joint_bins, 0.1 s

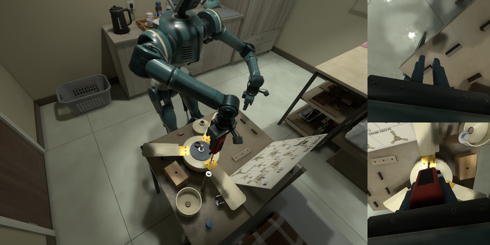R joints -58 139 43 81 -62 71 36, 533 -317 1023, 1 0 -100, -18 -98 0, 42. L joints 56 37 -72 94 -117 88 73, 461 171 833, 0 1 -100, 34 -94 -1, 18. Torso joints 424. Base. Camera 673 -706 1607, -41 49 -77, 74 67 4

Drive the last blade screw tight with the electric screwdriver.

128 128 128 128 128 128 128 74 128 128 128 128 128 128 128 41 128 128 128 128
